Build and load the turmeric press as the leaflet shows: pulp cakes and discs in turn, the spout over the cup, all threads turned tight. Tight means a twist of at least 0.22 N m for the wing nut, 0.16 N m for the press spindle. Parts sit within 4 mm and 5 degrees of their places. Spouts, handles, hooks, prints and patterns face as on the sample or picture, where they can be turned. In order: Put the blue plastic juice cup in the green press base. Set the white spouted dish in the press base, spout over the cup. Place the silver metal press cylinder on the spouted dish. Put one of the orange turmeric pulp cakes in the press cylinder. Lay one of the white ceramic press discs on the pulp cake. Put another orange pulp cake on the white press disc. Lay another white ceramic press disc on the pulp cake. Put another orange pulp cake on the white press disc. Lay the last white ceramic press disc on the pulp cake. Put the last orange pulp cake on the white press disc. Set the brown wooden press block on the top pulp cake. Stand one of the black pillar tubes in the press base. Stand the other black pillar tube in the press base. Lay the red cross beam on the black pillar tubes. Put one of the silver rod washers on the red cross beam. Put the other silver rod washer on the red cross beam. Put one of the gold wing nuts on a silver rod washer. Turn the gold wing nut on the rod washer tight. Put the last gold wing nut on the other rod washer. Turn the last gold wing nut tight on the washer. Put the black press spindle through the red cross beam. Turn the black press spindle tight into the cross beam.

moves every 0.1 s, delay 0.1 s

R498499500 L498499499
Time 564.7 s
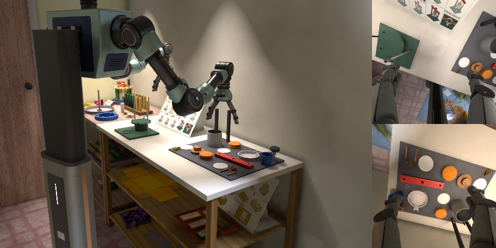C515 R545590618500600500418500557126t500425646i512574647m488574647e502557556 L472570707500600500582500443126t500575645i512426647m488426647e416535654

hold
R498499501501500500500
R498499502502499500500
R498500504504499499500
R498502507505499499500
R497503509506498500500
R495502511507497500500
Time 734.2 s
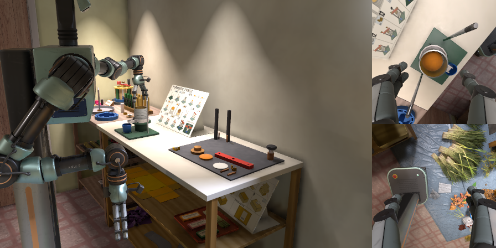C515 R447645482502600494526494404126t500425646i512574647m488574647e371586460 L430590746506600494458497409119t500568647i512433648m488432648e403536673

Lt500508498
hold
Lt500503499
L501499497t500491500i500509500m500509500
L504500494501501500500t500487500i500512500m500512500
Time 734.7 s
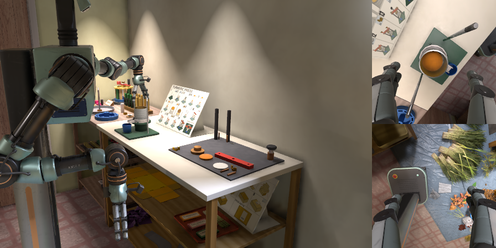C515 R447645482502600494526494404126t500425646i512574647m488574647e371586460 L431590746506600494458497409126t500573646i512428647m488428647e402537673

L508502488501502500500t500489500i500511500m500511500
L514505480501504500500t500492499i500510499m500511499
L521508473501506500500t500493500i500510500m500511500
L526510466501507500500t500494500i500511500m500511500
L530511462500507500500t500494500i500511500m500511500
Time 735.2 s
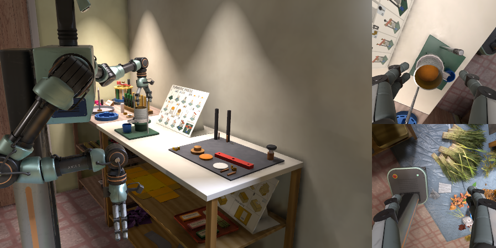C515 R447645482502600494526494404126t500425646i512574647m488574647e371586460 L438594737505600496452499412097t500559646i512445647m488445647e394545673

L530511461500508500500t500493500i500504500m500505500
L529510464501508500500t500493500i500504500m500505500
L524509470501506500500i500500499m500501500
L518506478500504499500t500498500i500506500m500506500
L511503486500503499500i500502500m500501500
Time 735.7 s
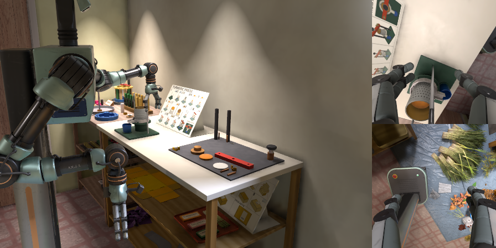C515 R447645481502600494526494404126t500425646i512574647m488574647e371586460 L453600719504600497441500419080t500550646i512453647m488453647e390552670

L505501492t500499500
Lt500490500i500507500m500506500
Lt500497500i500499500m500499500
Lt500496500i500503500m500503500
Lt500502500i500497500m500497500
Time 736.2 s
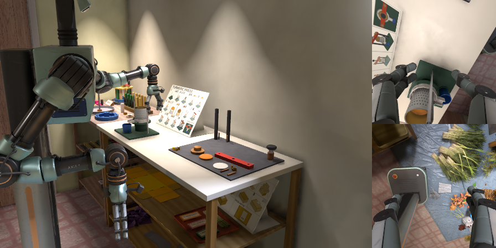C515 R447645482502600494526494404126t500425646i512574647m488574647e370586460 L455601716504600497439500420071t500545646i512457647m488457647e390554670

B500500495
B500500481
B501500463
Lm500499500 B501500451
L501499498 B501500451
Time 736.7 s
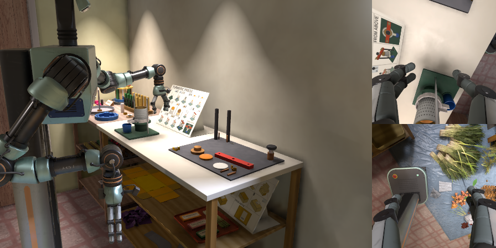C515 R442645476501600494516494402126t500425646i512574647m488574647e364586462 L472601709504600497432500427074t500546646i512455647m488455647e403554669

B501500463
B500500480
hold
hold
hold
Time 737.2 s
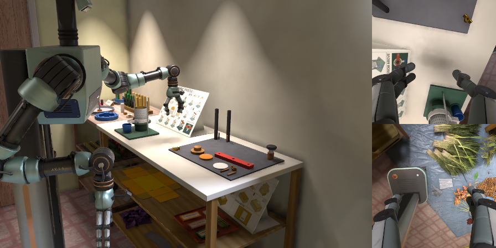C515 R438645472501600494509494401126t500425646i512574647m488574647e359586463 L485601702504600496427500432074t500546646i512455647m488455647e413554667

hold
hold
hold
hold
hold
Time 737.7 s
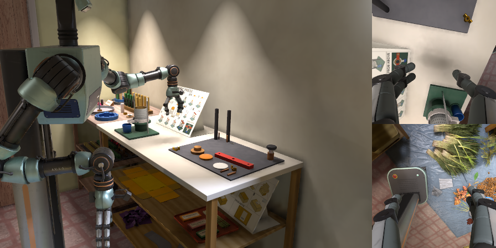C515 R438645472501600494509494401126t500425646i512574647m488574647e359586463 L485601702504600496427500432074t500546646i512455647m488455647e413554667

L502500494500501500500
L506501488501502500500
L512505478501504500500
L517508468501506500500
L523511459501507500500
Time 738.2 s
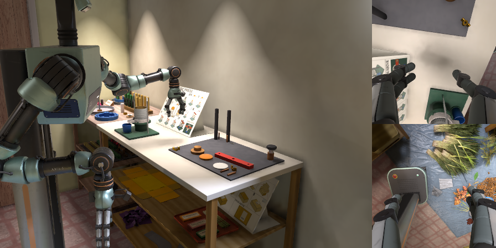C515 R438645472501600494509494401126t500425646i512574647m488574647e359586463 L488603696504600497424501435074t500546646i512455647m488455647e414557666

L526512454501508501500
L527513452502509501500
L527513451502509500500
L527512452501509500500
L527513452501509500500
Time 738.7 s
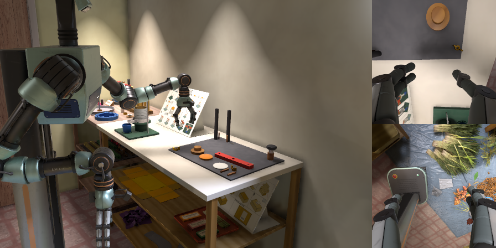C515 R438645472501600494509494401126t500425646i512574647m488574647e359586464 L504611669502600499414502449074t500546646i512455647m488455647e429574649

L527513452502509500500
L527513452502509500500
L526513452501509501500
L527513452501509501500
L527513453502509500500
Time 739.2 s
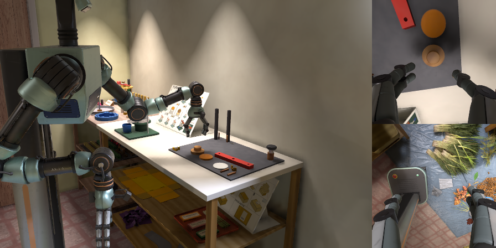C515 R438645472501600494509494401126t500425646i512574647m488574647e359586464 L519619644501600501407502464074t500546646i512455647m488455647e443582627

L527514451502509500500
L527514451502509500500
L526513453502509500500
L527513452501509500500
L526513453501509500500
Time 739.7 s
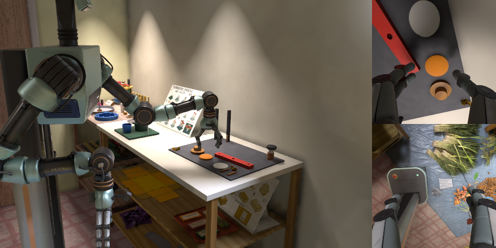C515 R438645472501600494509494401126t500425646i512574647m488574647e359586464 L532626620501600504402502479074t500546646i512455647m488455647e453581609

L523512459501508500500
L519510465501506499500
L513506476501504499500
L507504486501503499500
L503501495
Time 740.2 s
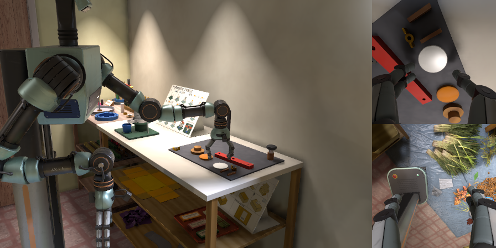C515 R438645472501600494509494401126t500425646i512574647m488574647e359586463 L543632602501600507400502491074t500546646i512455647m488455647e462573595

L501500498
hold
hold
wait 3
L498500502
hold
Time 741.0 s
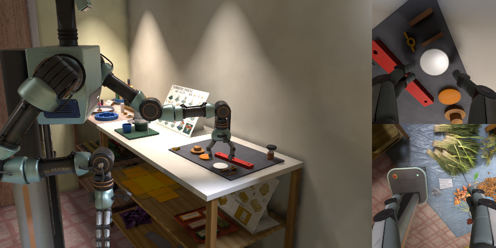C515 R438645472501600494509494401126t500425646i512574647m488574647e359586463 L543632601502600506400502491074t500546646i512455647m488455647e462573594

hold
hold
L499503500
L500507500
L500512500500501501500
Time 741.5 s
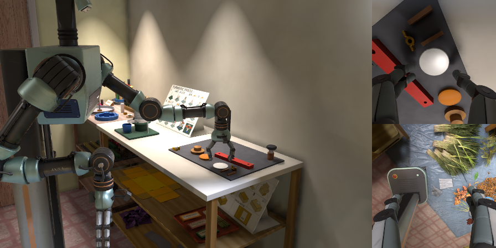C515 R438645472501600494509494401126t500425646i512574647m488574647e359586463 L543634602502600506400502491074t500546646i512455647m488455647e462573595

L499514500
L499512500
L499508500
hold
hold
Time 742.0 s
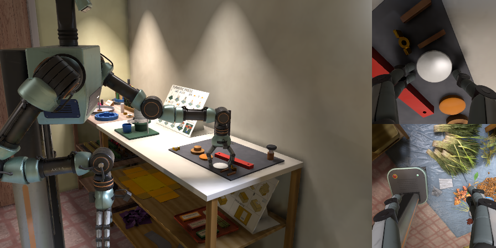C515 R438645472501600494509494401126t500425646i512574647m488574647e359586463 L543639602501600506400501492074t500546646i512455647m488455647e464571595

L499502500t500497497i500504496m500504496
L499505500t500496495i500505495m500505495
L499507500t500495495i500506493m500505493
L499507500t500493493i500505493m500504493
L500508500t500492494i500505493m500504493
